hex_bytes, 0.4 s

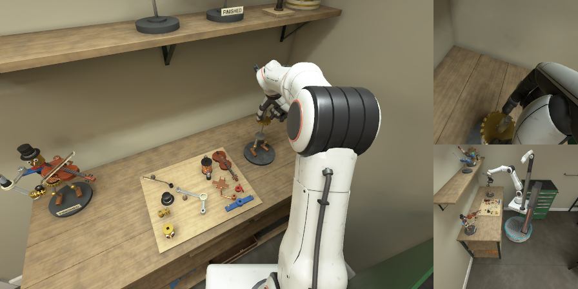R 235 565 744, -26 94 22, 92 17 35, 32, tips 20 29 176, 21 99 178, 9 64 89, -14 60 80, -31 60 72. Base. Head 0 45. Camera 803, 0 71 71, 100 0 0

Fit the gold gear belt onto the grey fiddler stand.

710878A9A7F19D1801E067FE7F48058067ED7EC800800800800800800800800800800800800800800
